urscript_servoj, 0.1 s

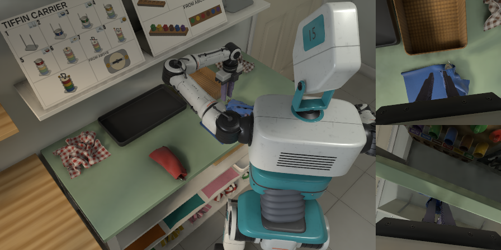R joints 62 17 -125 105 123 65 -71, 423 122 809, 68 73 0, -71 66 -23, 14. L joints 102 47 -104 99 97 -84 -83, 476 237 870, 0 0 -100, 73 -68 0, 30. Torso joints 293. Base. Camera -703 302 1942, 67 7 -74, 11 -99 0
servoj([1.0870, 0.2916, -2.1789, 1.8285, 2.1511, 1.1315, -1.2449]) # right
rq_move(227) # right
servoj([1.7740, 0.8275, -1.8074, 1.7333, 1.6921, -1.4607, -1.4403]) # left
rq_move(196) # left
set_torso([0.293])
set_base([0.000, 0.000, 0.0000])

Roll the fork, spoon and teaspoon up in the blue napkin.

servoj([1.0932, 0.2786, -2.1962, 1.8214, 2.1442, 1.1525, -1.3775]) # right
rq_move(237) # right
servoj([1.7748, 0.8278, -1.8070, 1.7339, 1.6928, -1.4618, -1.4401]) # left
set_base([0.000, 0.000, -0.0003])
